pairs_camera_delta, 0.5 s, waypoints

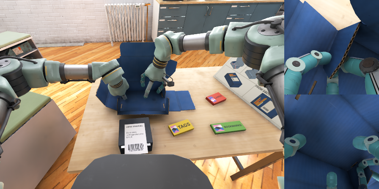R 34 -21 632, -24 69 68, -96 -6 -28, 76, tips 0 -51 147, 38 22 147, -38 22 146. L -105 -3 674, 3 33 94, 49 -83 27, 0, tips 0 8 145, 8 -4 145, -6 -1 144. Base. Head 0 44. Camera 1282, 0 -71 -70

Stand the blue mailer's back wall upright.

R: position x=+19 y=-28 z=-22 rotation rx=+5.8 ry=-22.1 rz=+7.1 grip=-28 thumb thumb_x=+0 thumb_y=+11 thumb_z=+0 index index_x=-7 index_y=-3 index_z=+0 middle middle_x=+6 middle_y=-4 middle_z=+0 | L: position x=+0 y=+2 z=+3 rotation rx=-0.3 ry=+0.0 rz=+0.0 thumb thumb_x=+1 thumb_y=-11 thumb_z=-6 index index_x=-21 index_y=+6 index_z=-12 middle middle_x=+14 middle_y=+6 middle_z=-9 | base forward=+0 left=+0 turn_left=+0.0 | head pan=-0.2 tilt=+0.0
